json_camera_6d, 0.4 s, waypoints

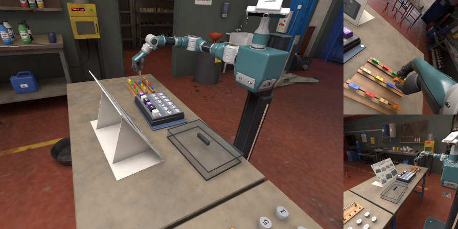R -225 -294 1270, -4 84 53, -89 21 -40, 4, tips 15 35 124, 24 54 126, 6 55 125, -10 40 59, -21 40 53. Base. Camera 545, 5 -85 -53
{"arm": {"position": [-0.225, -0.294, 1.270], "rotation": [0.454, 0.493, -0.743, -0.890, 0.210, -0.404], "gripper": 0.004, "thumb": [0.015, 0.035, 0.124], "index": [0.024, 0.054, 0.126], "middle": [0.006, 0.055, 0.125], "ring": [-0.010, 0.040, 0.059], "little": [-0.021, 0.040, 0.053]}, "base": [0.000, 0.000, 0.000]}

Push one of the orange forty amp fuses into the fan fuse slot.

{"arm": {"position": [-0.179, -0.243, 1.191], "rotation": [0.455, 0.490, -0.744, -0.890, 0.213, -0.404], "gripper": 0.000, "thumb": [0.016, 0.050, 0.119], "index": [0.022, 0.045, 0.123], "middle": [0.006, 0.049, 0.122], "ring": [-0.011, 0.042, 0.056], "little": [-0.021, 0.041, 0.052]}, "base": [0.000, 0.000, 0.000]}
